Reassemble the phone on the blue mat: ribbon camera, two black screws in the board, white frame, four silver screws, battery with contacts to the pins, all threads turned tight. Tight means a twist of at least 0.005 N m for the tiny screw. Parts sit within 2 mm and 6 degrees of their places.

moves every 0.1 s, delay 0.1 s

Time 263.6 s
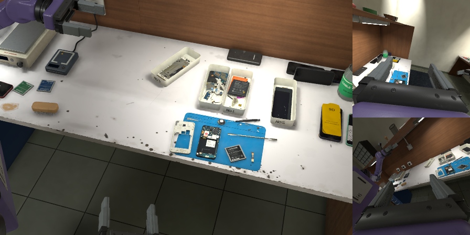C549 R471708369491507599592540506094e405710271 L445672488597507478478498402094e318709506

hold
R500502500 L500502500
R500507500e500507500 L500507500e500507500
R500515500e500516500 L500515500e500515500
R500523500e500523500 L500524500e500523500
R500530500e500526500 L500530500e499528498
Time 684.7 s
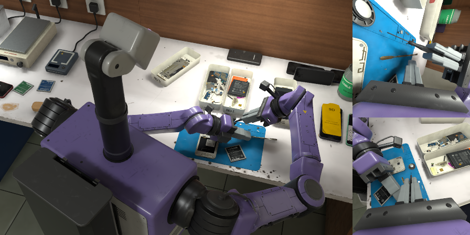C549 R556775491435571528540500592007e578739393 L560785479588547507547412495000e428770476

R495504502
R496505501
R498504501
R499504500
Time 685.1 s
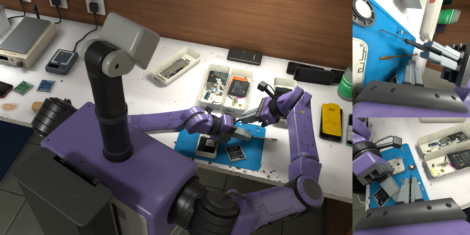C549 R555777492435571528540500592007e577740393 L560785479588547507547412495000e428770476

R500502500
R501501499
hold
R502500499
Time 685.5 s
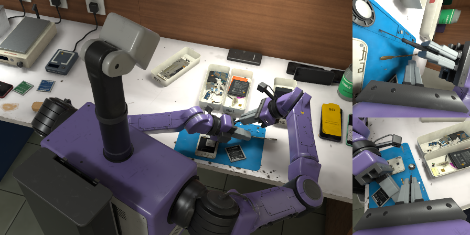C549 R555778492435571528540500592007e577740393 L560785479588547507547412495000e428770476

hold
R502500499
hold
R500499500
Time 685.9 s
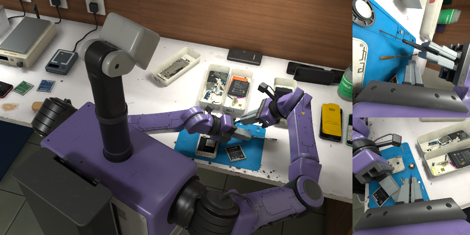C549 R555778491435571528540500592007e577740393 L560785479588547507547412495000e428770476

R499497500
R499496500
R500495500
R500495500
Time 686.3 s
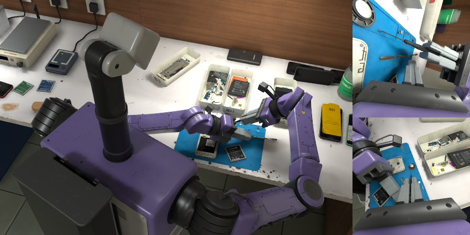C549 R555777491435571528540500592007e578740393 L560785479588547507547412495000e428770476

hold
R500498500
hold
hold
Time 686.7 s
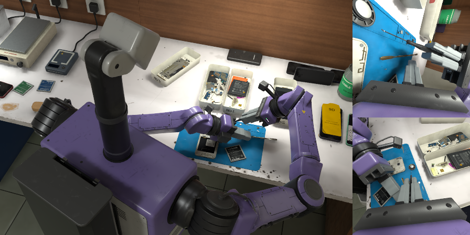C549 R555776491435571528540500592007e578739393 L560785479588547507547412495000e428770476

hold
hold
hold
hold
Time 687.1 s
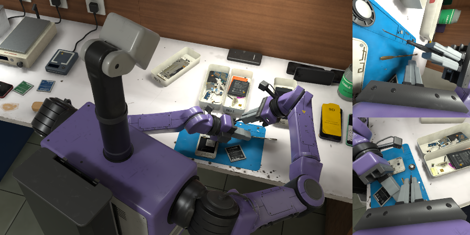C549 R555776491435571528540500592007e578739393 L560785479588547507547412495000e428770476

hold
R498495495 L497500496
R495491489 L494499490
R490491478e507506478 L488500478
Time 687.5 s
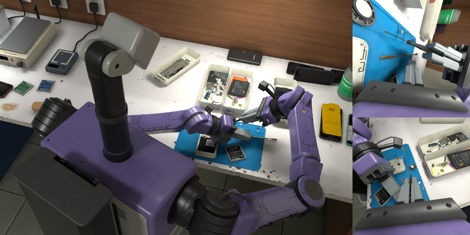C549 R555775491435571528540500592007e578739393 L560785479588547507547412495000e428770476

R485495469 L484499469
R483499463 L481500463
R483500462 L482499464
R486501469 L484500470
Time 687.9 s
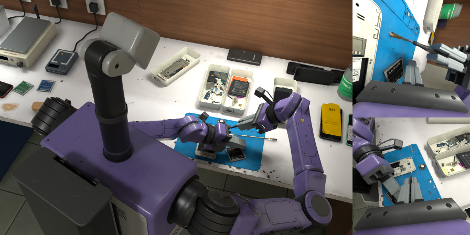C549 R550773480435571529540499592007e581742383 L554784468588547507547412495000e424773473

R489502477 L488500478
R494502487 L493500487
hold
hold
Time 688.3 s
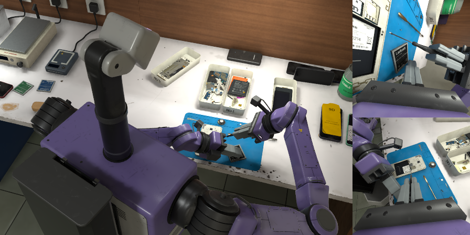C549 R547774473435571528540500592007e582743374 L550784461588547507547412494000e421776469

hold
hold
hold
hold
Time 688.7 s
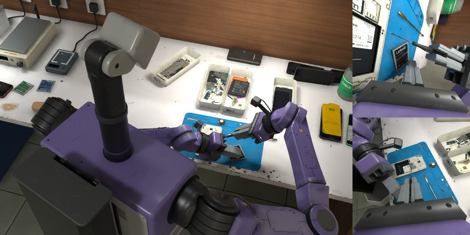C549 R547774472435571528540500592007e582743373 L550784460588547507547412495000e420776469

hold
R499501500
R498502501
R498503501
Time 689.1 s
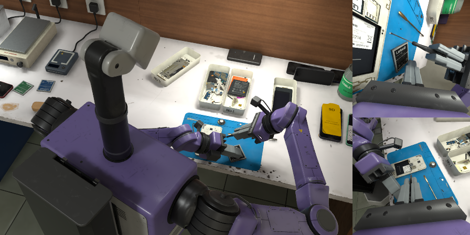C549 R547774472435571528540500592007e582743373 L550784461588547507547412495000e420776469

R499503501
R500503500
R500503500
L500500500
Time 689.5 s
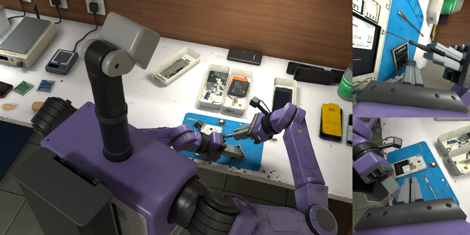C549 R546775473435571528540500592007e582743373 L550784461588547507547412495000e420776469

hold
R499500500
hold
R499500500 L500500500
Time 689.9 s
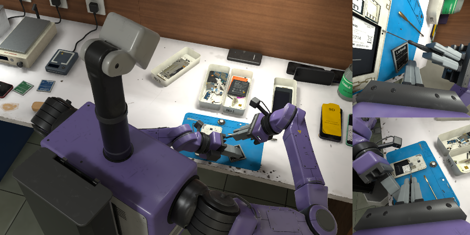C549 R546775473435571528540500592007e582743373 L550784461588547507547412495000e420776469

hold
hold
hold
hold
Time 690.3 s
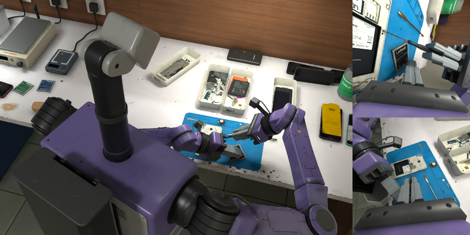C549 R546776473435571528540500592007e582743374 L550784461588547507547412495000e420776469

hold
hold
hold
hold
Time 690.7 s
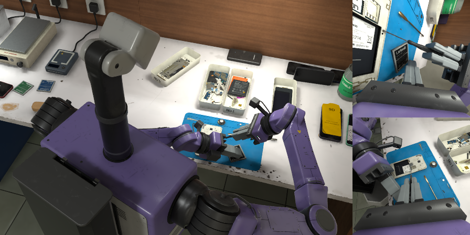C549 R546776473435571528540500592007e582743374 L550784461588547507547412495000e421776469

hold
hold
hold
hold
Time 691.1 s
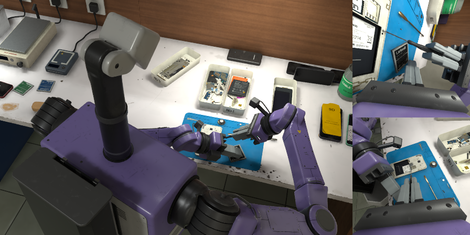C549 R546776473435571528540500592007e582743374 L550784461588547507547412495000e421776469

hold
hold
hold
hold
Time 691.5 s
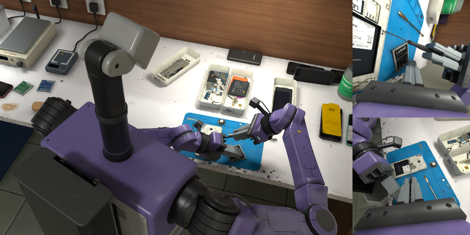C549 R546776473435571528540500592007e582743374 L550784461588547507547412495000e421776469

hold
R500501500
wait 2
R499500500
hold
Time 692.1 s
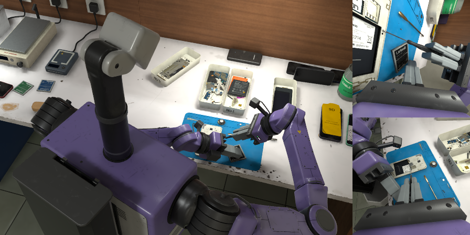C549 R546776473435571528540500592007e582743374 L550784461588547507547412495000e420776469

hold
hold
hold
hold
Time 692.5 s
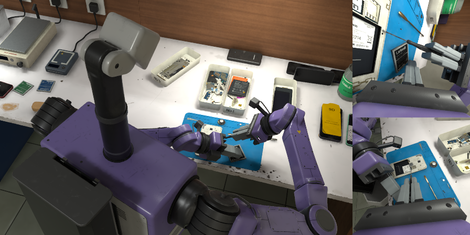C549 R546776473435571528540500592007e582743374 L550784461588547507547412495000e421776469

hold
hold
hold
R499500500
